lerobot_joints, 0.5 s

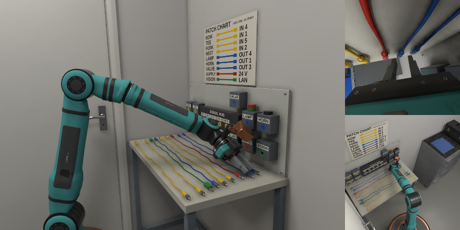R joints 22 7 110 -67 42 97, 707 -410 31, 28 -77 -57, 95 30 5, 30. Camera 63 -1054 406, 45 88 -18, 89 -46 -3
{"j1.pos": 22.1, "j2.pos": 7.3, "j3.pos": 110.0, "j4.pos": -67.2, "j5.pos": 41.5, "j6.pos": 96.9, "grip.pos": 27}

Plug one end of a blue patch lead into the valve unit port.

{"j1.pos": 22.2, "j2.pos": 7.9, "j3.pos": 110.8, "j4.pos": -68.7, "j5.pos": 40.9, "j6.pos": 98.9, "grip.pos": 27}
